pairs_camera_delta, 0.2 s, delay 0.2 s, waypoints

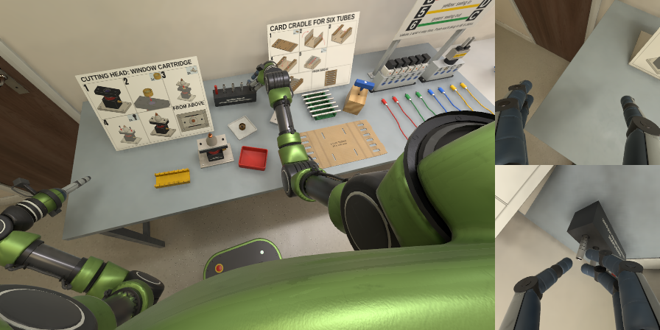R 22 -376 911, -48 -12 87, -39 92 -9, 15, tips 0 -16 145, 12 20 146, -12 12 144. L -594 91 662, -40 -10 91, 77 -57 28, 126, tips 0 75 145, 12 -74 147, -12 -74 147. Base. Camera 755, 0 -45 -89

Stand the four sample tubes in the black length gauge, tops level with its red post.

R: position x=+12 y=+17 z=-73 grip=+28 thumb thumb_x=+0 thumb_y=-14 thumb_z=+1 index index_x=+0 index_y=+11 index_z=+0 middle middle_x=+0 middle_y=+17 middle_z=+2 | L: position x=-1 y=+1 z=+0 rotation rx=-0.3 ry=+0.2 rz=-0.3 | base forward=+0 left=+0 turn_left=+0.0
